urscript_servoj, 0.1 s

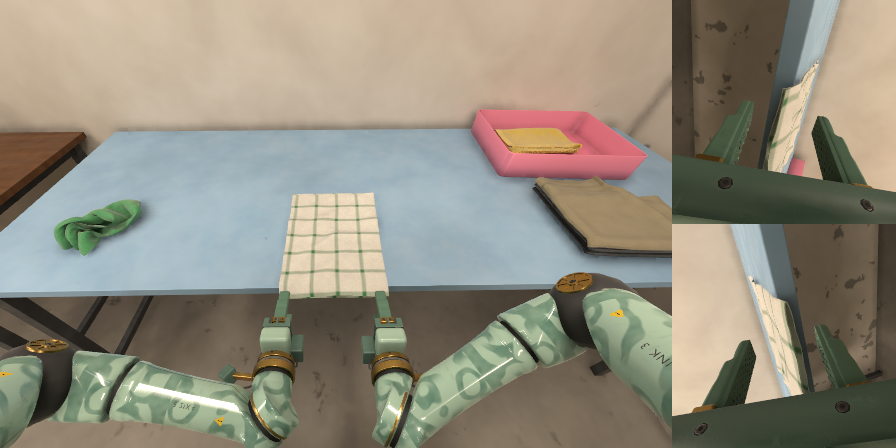R joints 69 19 -129 111 23 -130 81, 443 -91 15, 96 1 -26, -26 -1 -96, 56. L joints 52 29 -108 110 0 -114 55, 447 105 8, 96 3 -27, 27 -1 96, 56. Torso joints 308. Base. Head 0 45. Camera 159 0 546, 71 0 -71, 0 -100 0
servoj([1.2120, 0.3304, -2.2564, 1.9310, 0.4063, -2.2620, 1.4071]) # right
rq_move(125) # right
servoj([0.9029, 0.5019, -1.8825, 1.9127, 0.0001, -1.9911, 0.9678]) # left
rq_move(126) # left
set_torso([0.308])
set_base([0.000, 0.000, 0.0000])
set_head([-0.0016, 0.7847])

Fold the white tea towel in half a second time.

servoj([1.1980, 0.3380, -2.2525, 1.8914, 0.3493, -2.2347, 1.3950]) # right
rq_move(132) # right
servoj([0.9046, 0.4915, -1.8949, 1.8678, -0.0410, -1.9826, 0.9941]) # left
rq_move(133) # left
